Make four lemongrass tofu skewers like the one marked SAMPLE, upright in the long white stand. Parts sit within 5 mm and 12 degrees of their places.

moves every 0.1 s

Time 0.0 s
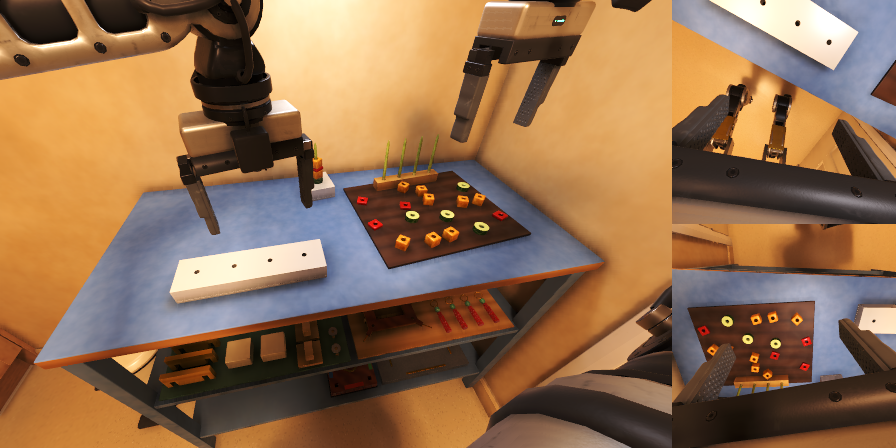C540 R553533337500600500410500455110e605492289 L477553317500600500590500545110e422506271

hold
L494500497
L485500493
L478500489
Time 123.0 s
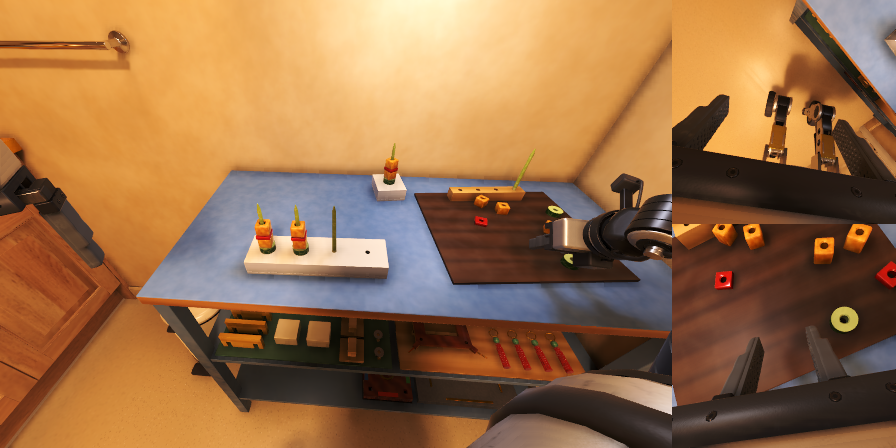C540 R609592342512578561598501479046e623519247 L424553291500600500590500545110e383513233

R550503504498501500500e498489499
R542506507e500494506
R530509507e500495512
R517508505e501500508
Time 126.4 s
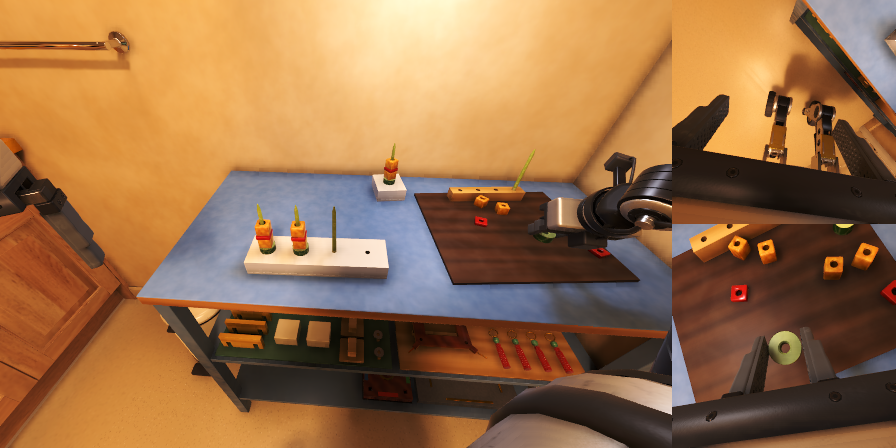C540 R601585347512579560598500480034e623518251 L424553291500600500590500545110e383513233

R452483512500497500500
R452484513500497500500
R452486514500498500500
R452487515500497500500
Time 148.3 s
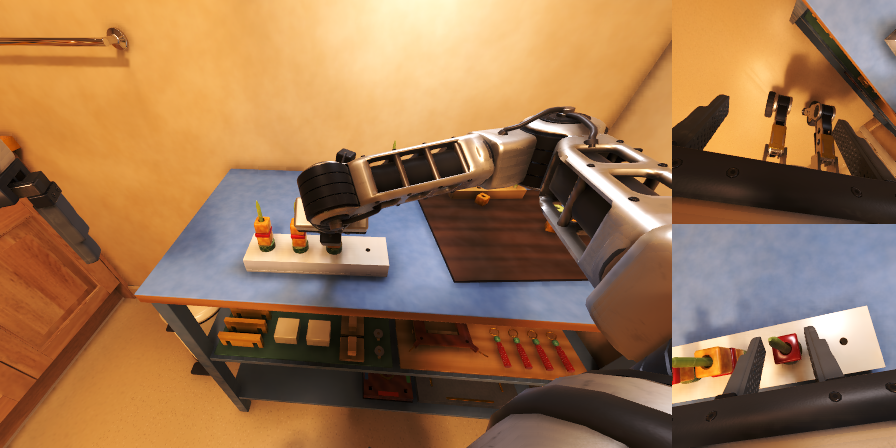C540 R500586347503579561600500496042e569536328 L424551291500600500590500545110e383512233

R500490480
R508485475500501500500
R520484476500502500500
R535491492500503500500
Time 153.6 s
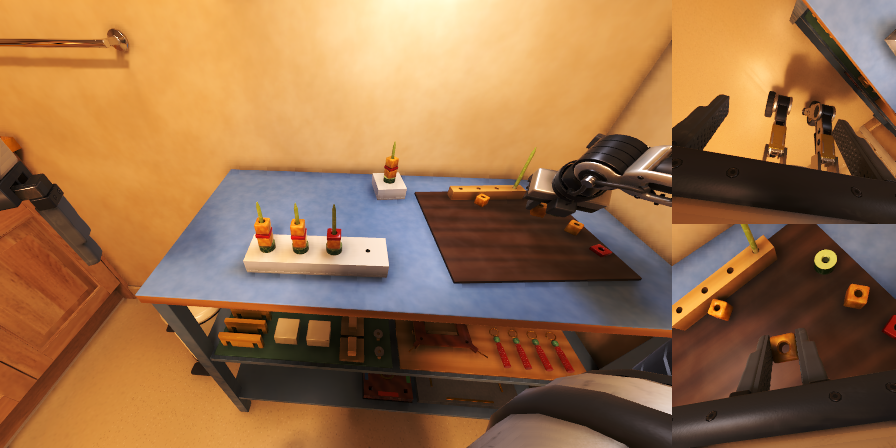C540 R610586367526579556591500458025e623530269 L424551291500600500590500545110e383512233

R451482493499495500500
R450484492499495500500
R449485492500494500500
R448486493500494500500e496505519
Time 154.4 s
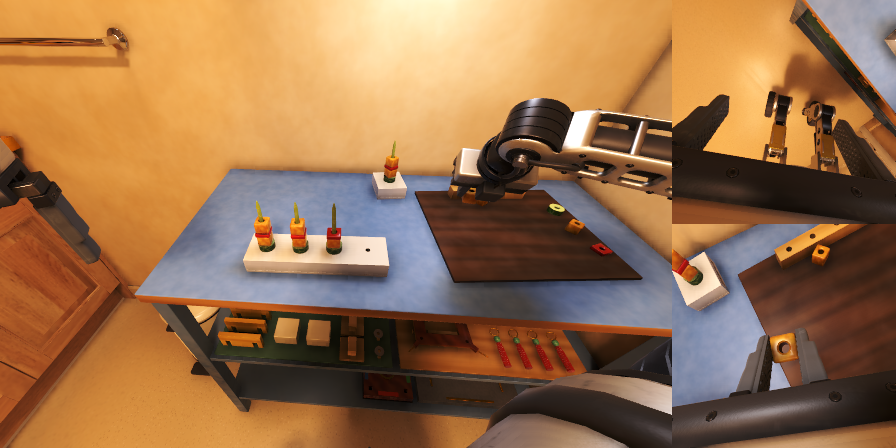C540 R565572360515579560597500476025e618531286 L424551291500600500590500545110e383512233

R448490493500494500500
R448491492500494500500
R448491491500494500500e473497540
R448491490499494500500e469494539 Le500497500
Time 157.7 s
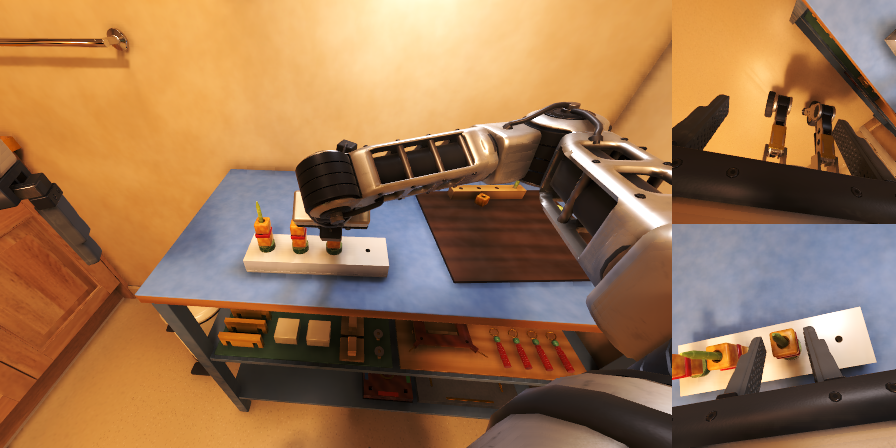C540 R500580345503579561600500496041e569534328 L424551291500600500590500545110e383512233

R502468482e498481501 Le500500500
R508460482499500500500e503468498
R519459490498500500500e520471493
R530461500498500500500e534481487
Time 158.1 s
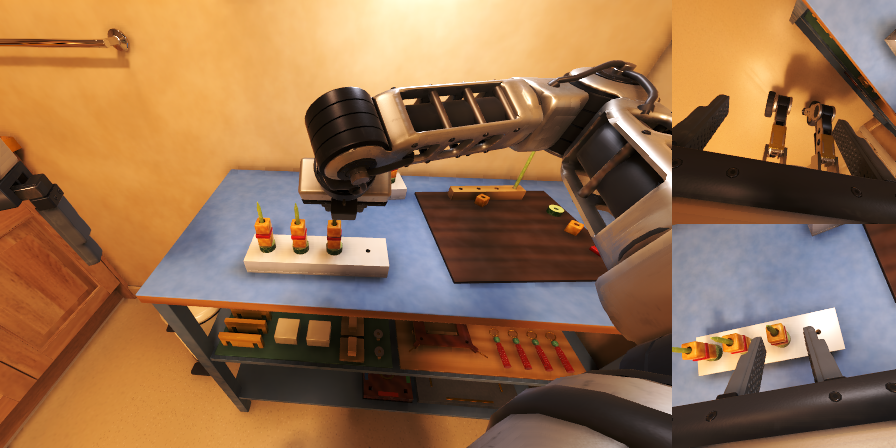C540 R506563339502580560600500496041e572524327 L424552291500600500590500545110e383512233

R536465508498500500500e541488482
R539469513497500500500
R541473516497499500500
R543476517
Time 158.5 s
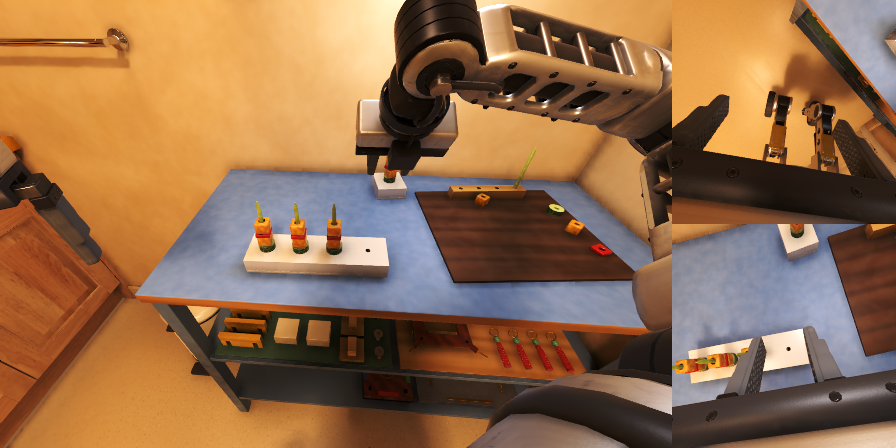C540 R524550345501582557600501497041e591521318 L424551291500600500590500545110e383512233

R545481518499500499500
R546486519498500499500
R547494519
R548501519500499500500
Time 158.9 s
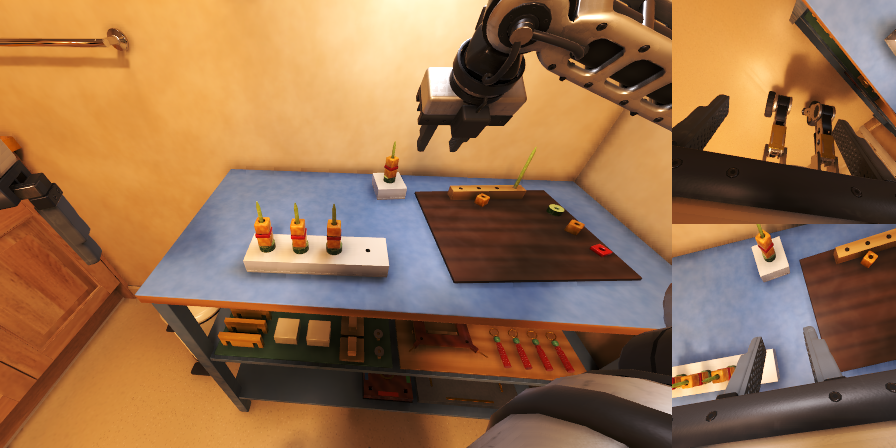C540 R545545353501583555600500498041e606525305 L424551291500600500590500545110e383512233

R548505520
R548506520
R548506519500499499500
R548507519
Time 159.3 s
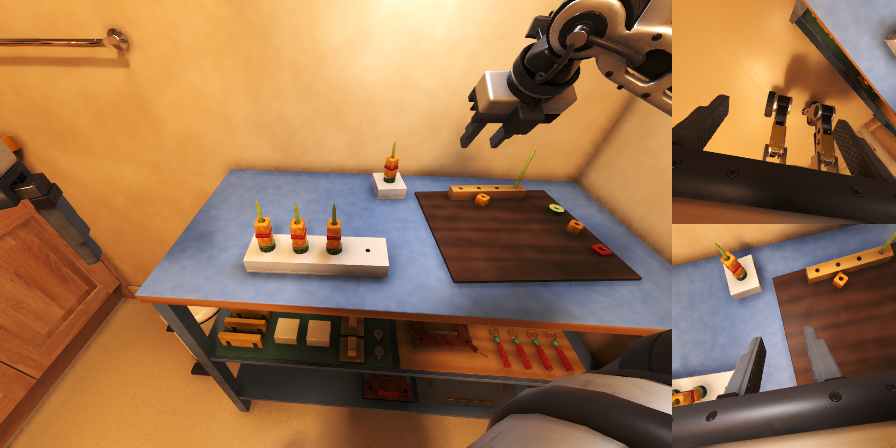C540 R566548362501583555600500499041e616530291 L424551291500600500590500545110e383512233

R547509520501499500500
R546512520
R545517519
R542522519501499500500e504505486
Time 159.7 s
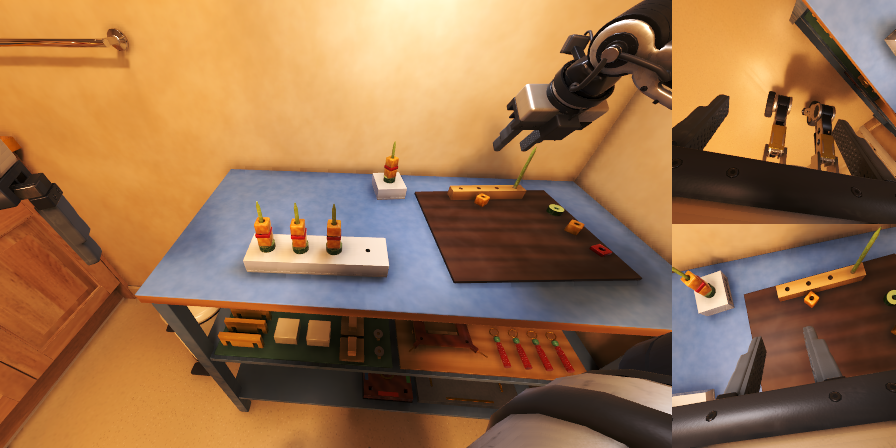C540 R587554371500583556600500500041e620531282 L424551291500600500590500545110e383512233

R540526519502499500500e503505488
R539529519503500499500e502504490
R537530519503500499500
R536531520503499500500
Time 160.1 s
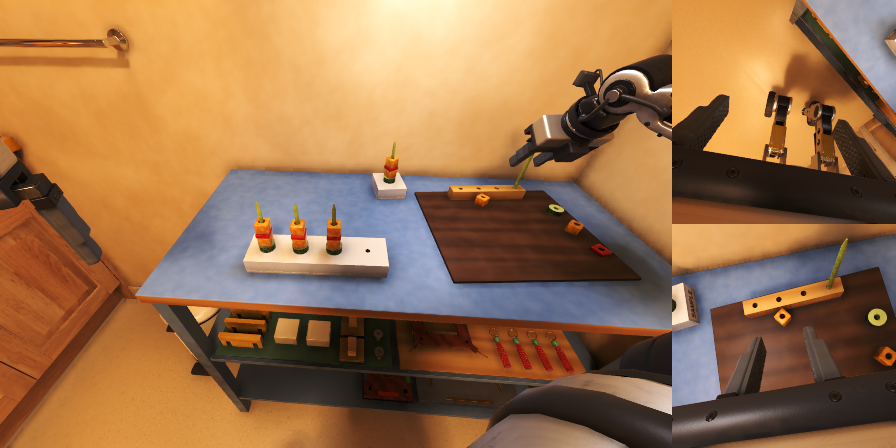C540 R604567380499581559600500501041e621533278 L424551291500600500590500545110e383512233

R536531522
R535530523502500500500
R533527526
R530523527501500500500
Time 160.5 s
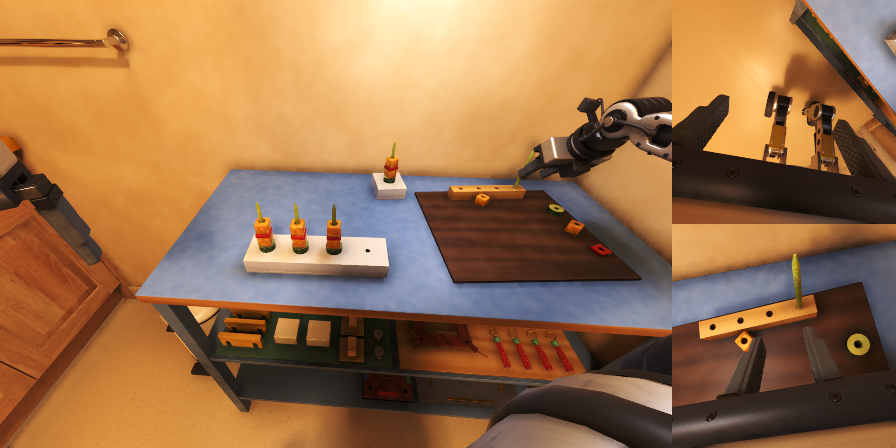C540 R620580391499580561600500502041e619532284 L424551291500600500590500545110e383512233

R521518524
R512512520
R504506511
R500501504
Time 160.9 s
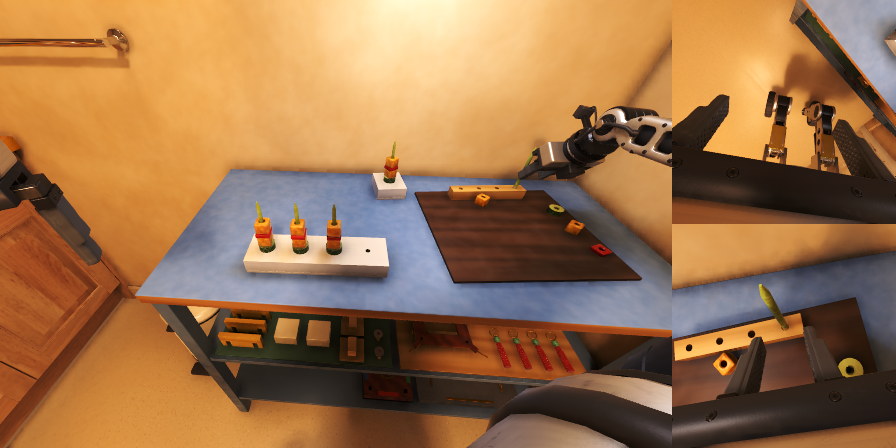C540 R625584397499579561600500502041e615532293 L424551291500600500590500545110e383512233

hold
hold
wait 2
R500510508500500500489
R499520517
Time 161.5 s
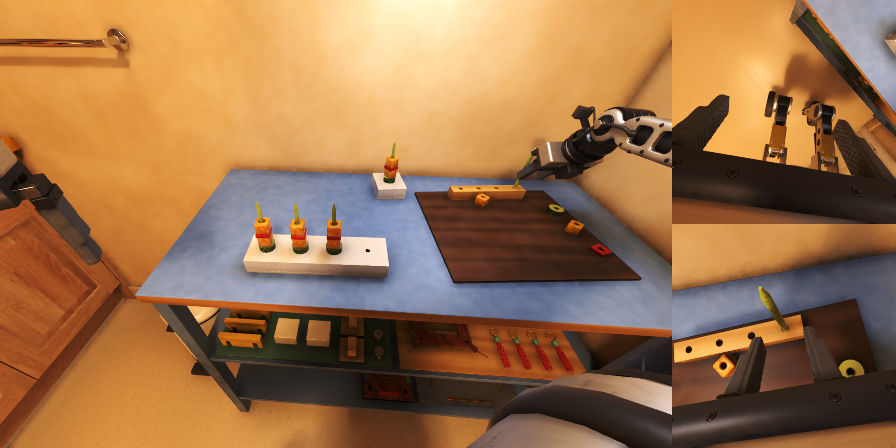C540 R625586399499579561600500502040e614532295 L424551291500600500590500545110e383512233

R498521521
R499515518501500500500
R500508510
hold
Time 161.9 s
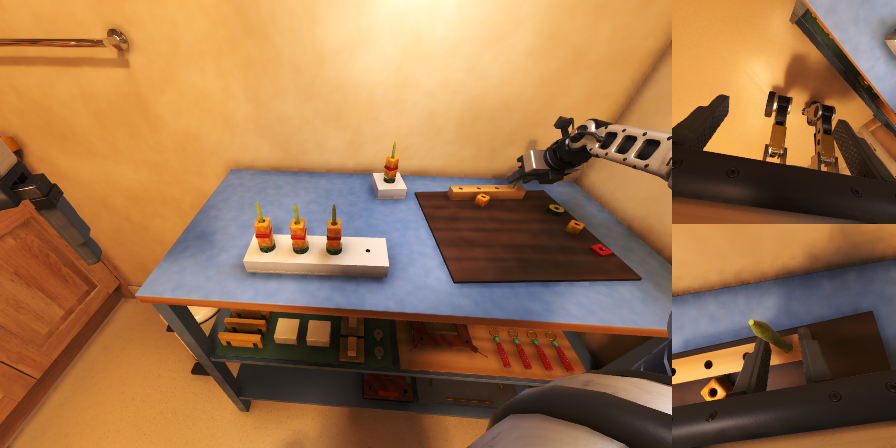C540 R624593406499579561600500502030e607534304 L424551291500600500590500545110e383512233

hold
hold
R500500500500500499477
hold
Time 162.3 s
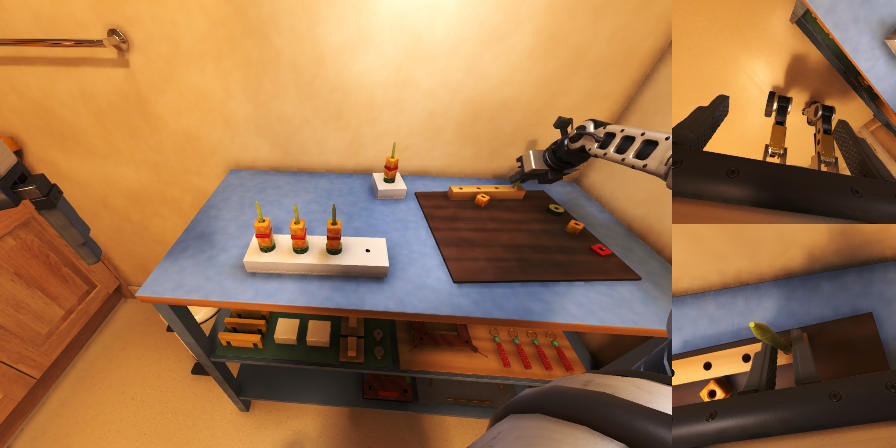C540 R624593406499579562600499502007e607534304 L424551291500600500590500545110e383512233

hold
hold
R500495500
R500486500
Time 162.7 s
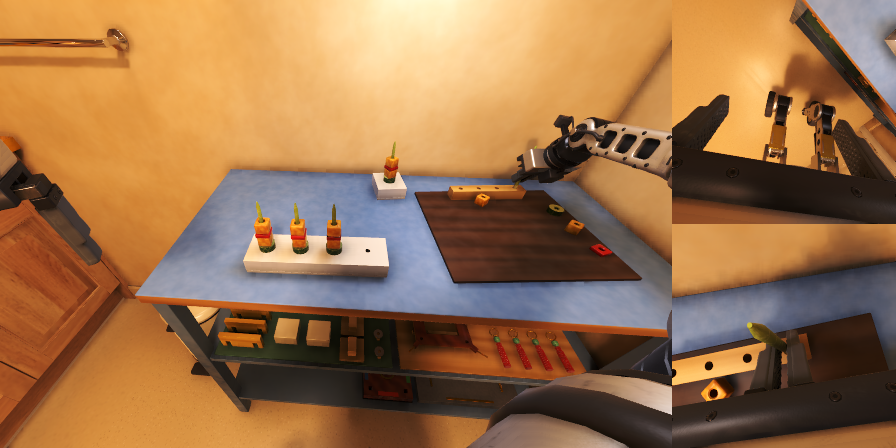C540 R624591406499579562600499502008e608534304 L424551291500600500590500545110e383512233

R499475499
R498466498
R489467492500500501500
R472478482
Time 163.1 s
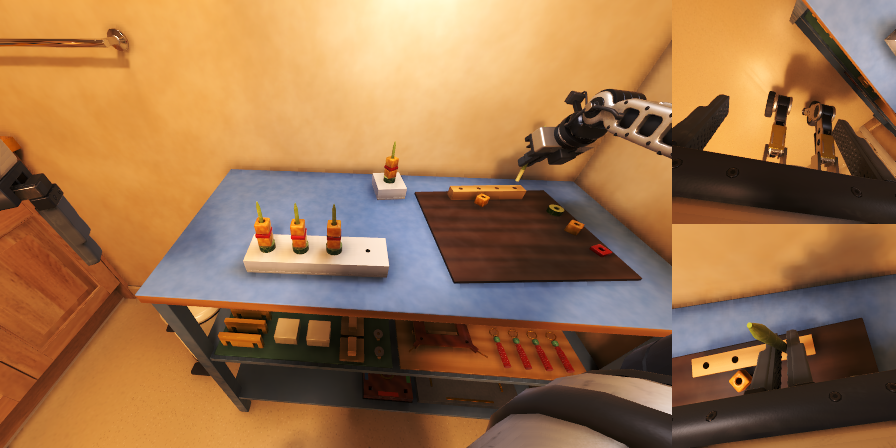C540 R620578403499579562600500502008e611531299 L424551291500600500590500545110e383512233

R461487476
R457492475
R456495475500501500500
R456498475e507505486
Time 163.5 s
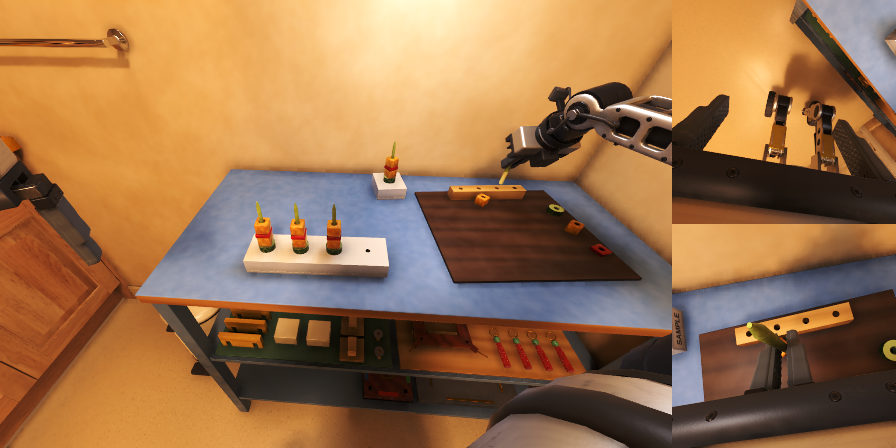C540 R601574392500578562600500501008e617532288 L424551291500600500590500545110e383512233

R455499475e504505490
R455499476499501501500e502503494 Le499501500
R455499476
R455500476
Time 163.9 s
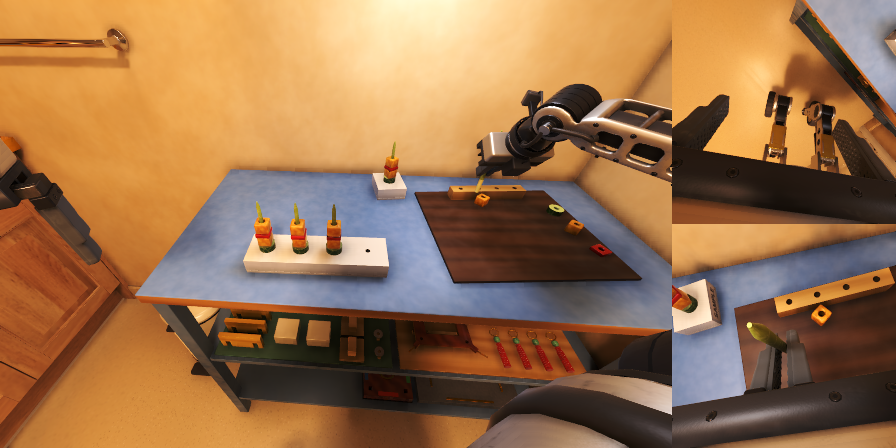C540 R582574381500579562600500499008e619533285 L424551291500600500590500545110e383512233

R456502475499501500500
R455501476
R455502476500501500500
R456502476
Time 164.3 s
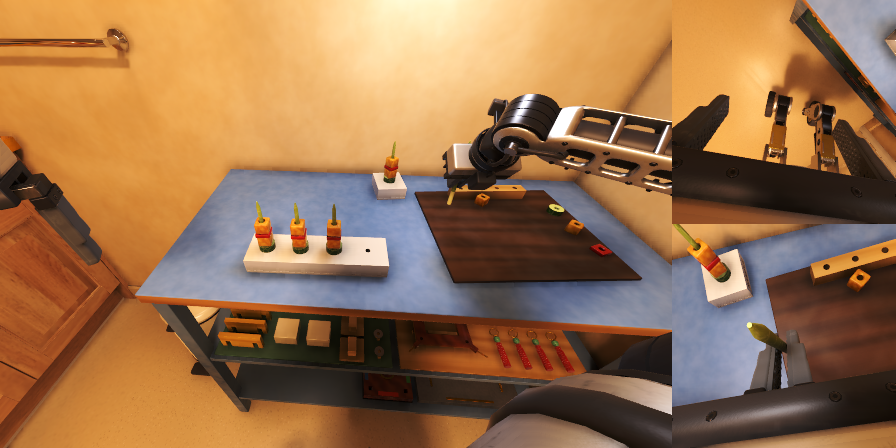C540 R562574370502579562600500498008e617532289 L424551291500600500590500545110e383512233

R455502477
R455503477499501501500
R456504476
R456505476500501500500e476492532 Le500500500
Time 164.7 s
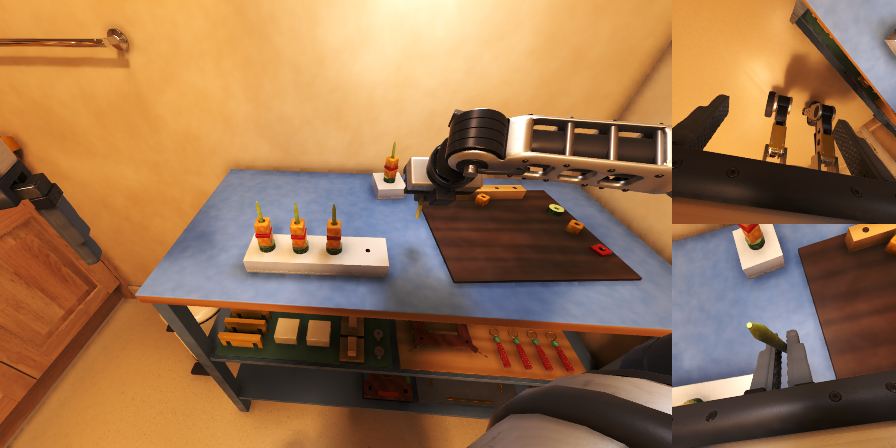C540 R542576359502579561600500497008e610530300 L424551291500600500590500545110e383512233

R456506477e469489535
R456507477500501500500e464492536
R459510478e463497533
R464512481e463499528
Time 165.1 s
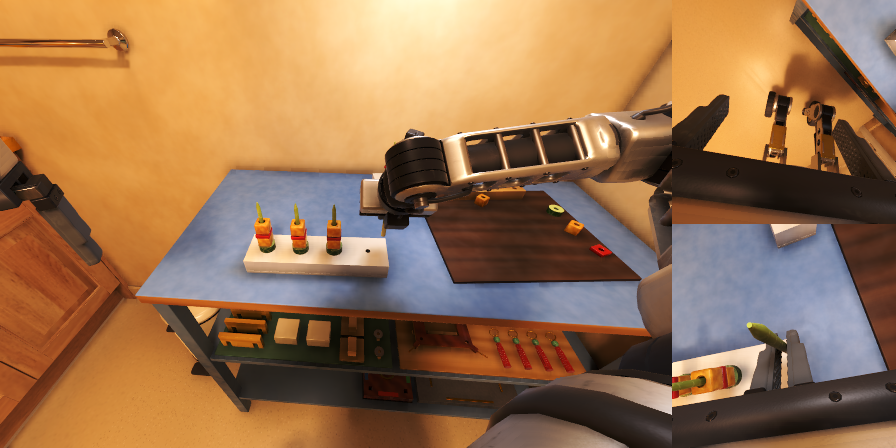C540 R523580349503579562600500495008e595528315 L424552291500600500590500545110e383512233

R474513487
R487514493
R496512497
hold
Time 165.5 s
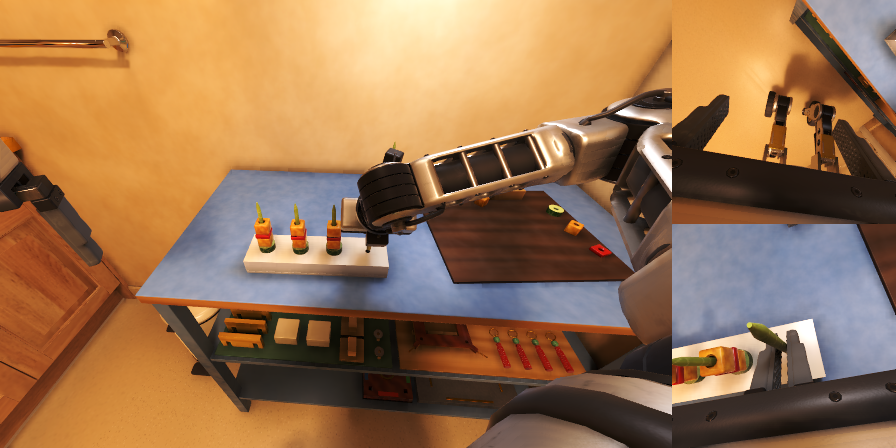C540 R518585346503579562600500495008e587529321 L424552291500600500590500545110e383512233

hold
hold
R499501500
R499503500
R499505500
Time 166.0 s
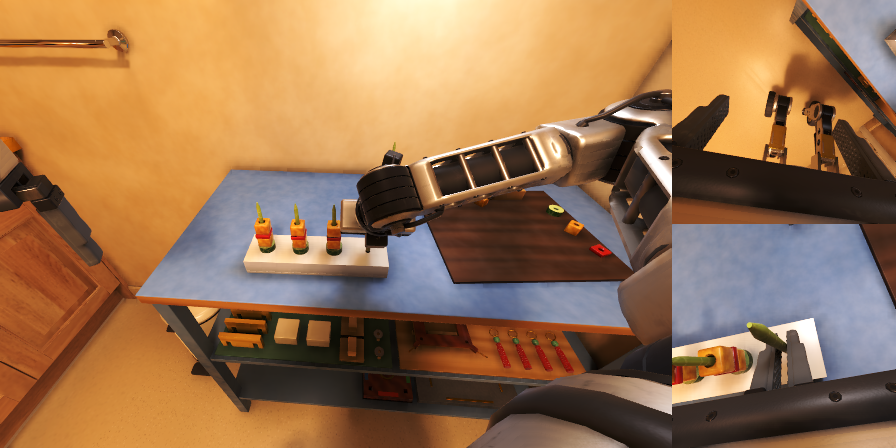C540 R518586346503579562600500495008e587529321 L424552291500600500590500545110e383512233

R500506500
hold
R500501500
hold
hold
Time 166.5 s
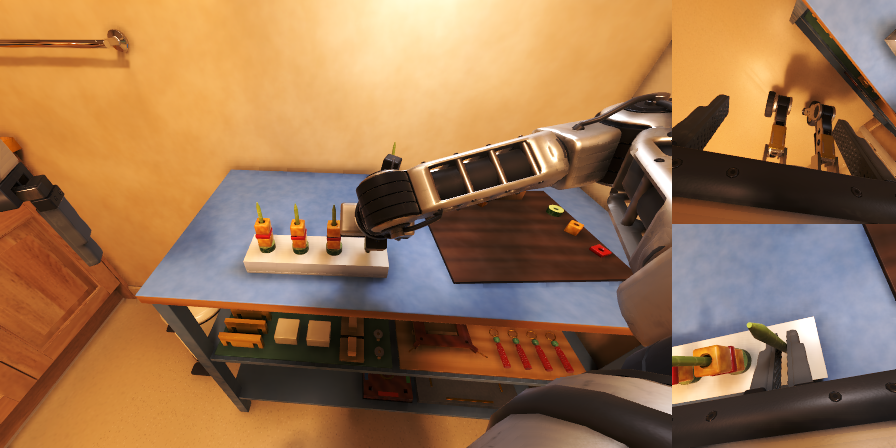C540 R518587346503579562600500495008e586530321 L424552291500600500590500545110e383512233

R500508500
R500515500
R500516500
R500513500
